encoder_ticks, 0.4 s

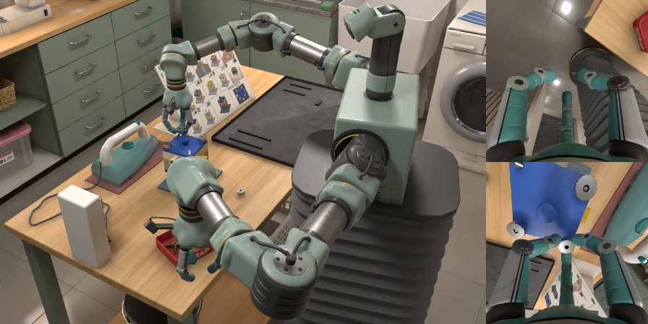R joints 104 23 -120 64 -94 89 -149, 624 -204 168, 0 0 -100, 92 -39 0, 20, tips 0 -18 146, 15 8 146, -17 9 146. L joints 116 82 -105 127 -121 119 -40, 336 403 225, 0 0 -100, 71 -70 0, 37, tips 0 27 146, 23 -13 146, -23 -13 146. Torso joints 434. Base. Camera 15 1153 1060, 23 -79 -57, -96 -28 0
3231,2313,688,2779,984,3059,355,20,0,-18,146,15,8,146,-17,9,146,3371,2982,851,3491,669,3402,1593,37,0,27,146,23,-13,146,-23,-13,146,434,0,0,2048

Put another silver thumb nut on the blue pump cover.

3220,2311,689,2776,983,3050,359,5,0,-7,141,5,1,140,-4,0,139,3371,2982,851,3490,669,3402,1593,37,0,26,146,23,-13,146,-23,-13,146,434,0,0,2048
